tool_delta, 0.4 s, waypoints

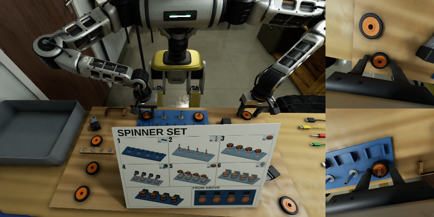R -99 552 405, -1 100 0, -100 -1 5, 49. L 365 568 403, 0 100 0, -100 0 5, 64. Base. Camera 593, -3 78 62, 100 4 0

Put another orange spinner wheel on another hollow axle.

R500499504500500500490 L500500501500500500500 B500500500
